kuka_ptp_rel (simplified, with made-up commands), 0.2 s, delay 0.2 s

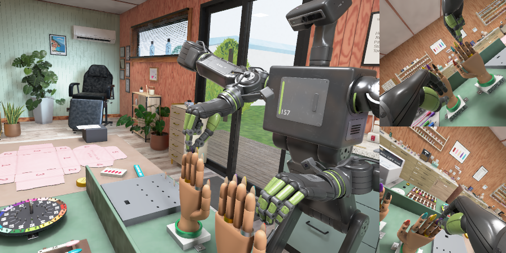R joints 108 14 -107 110 45 -87 114, 520 3 1046, 36 2 -93, 92 -18 35, 0, tips 14 44 123, 16 57 126, 6 46 63, -10 43 56, -22 42 51. L joints 37 68 -72 134 -29 -49 93, 451 177 940, 63 -19 -75, -72 21 -66, 8, tips 15 -36 124, 21 -58 125, 4 -58 125, -12 -58 122, -28 -60 109. Torso joints 426. Camera 858 461 1218, -57 -80 -21, -82 57 6

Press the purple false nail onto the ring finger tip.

R: PTP_REL {A1 0.02, A2 -0.01, A3 0.03, A4 0.13, A5 -0.01, A6 -0.12, A7 0.08}
R: GRIP(6.3)
R: SET_thumb({thumb_x 0.0, thumb_y -8.7, thumb_z -0.1})
R: SET_index({index_x 0.0, index_y 3.5, index_z -0.8})
R: SET_middle({middle_x 0.0, middle_y -2.0, middle_z 6.1})
R: SET_ring({ring_x 0.0, ring_y -4.1, ring_z 4.4})
R: SET_little({little_x 0.7, little_y -3.0, little_z 2.9})
L: PTP_REL {A1 -0.07, A2 0.06, A3 0.00, A4 0.10, A5 -0.12, A6 -0.05, A7 0.05}
L: GRIP(7.5)
